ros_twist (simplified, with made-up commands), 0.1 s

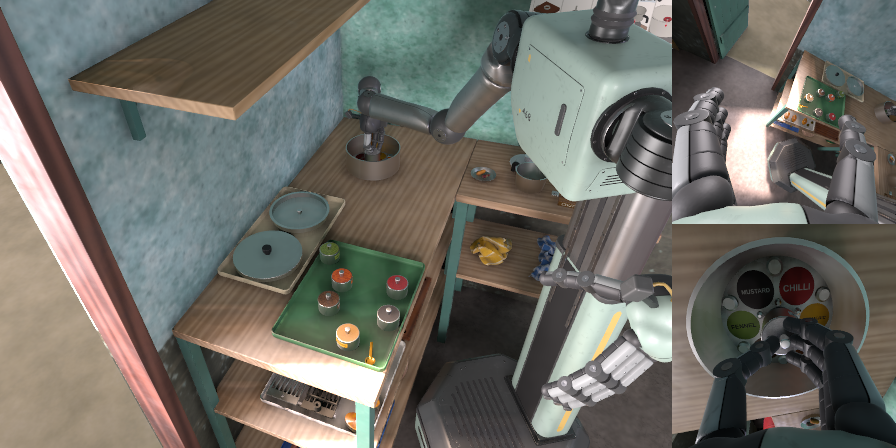R 298 -717 78, -7 -8 -99, -56 -82 11, 9, tips 0 -13 144, 23 8 145, 0 13 147, -23 8 145. L 332 447 526, 66 -40 -64, -30 -92 27, 126, tips 0 76 145, 23 -74 147, 0 -74 147, -23 -74 147. Base. Camera 637 773 1026, -10 -75 -65, -99 16 -4

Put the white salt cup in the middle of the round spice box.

right_twist: {linear: {x: 0.001, y: 0.001, z: -0.005}, angular: {x: 0.00, y: 0.00, z: 0.00}}
right_gripper: {position: 0.000}
right_thumb: {thumb_x: 0.000, thumb_y: 0.000, thumb_z: 0.000}
right_index: {index_x: 0.000, index_y: 0.000, index_z: 0.000}
right_middle: {middle_x: 0.000, middle_y: 0.000, middle_z: 0.000}
right_ring: {ring_x: 0.000, ring_y: 0.000, ring_z: 0.000}
left_twist: {linear: {x: 0.000, y: 0.000, z: 0.000}, angular: {x: 0.00, y: 0.00, z: 0.00}}
left_gripper: {position: 0.126}
left_thumb: {thumb_x: 0.000, thumb_y: 0.000, thumb_z: 0.000}
left_index: {index_x: 0.000, index_y: 0.000, index_z: 0.000}
left_middle: {middle_x: 0.000, middle_y: 0.000, middle_z: 0.000}
left_ring: {ring_x: 0.000, ring_y: 0.000, ring_z: 0.000}
cmd_vel: {linear: {x: 0.000, y: 0.000}, angular: {z: 0.00}}
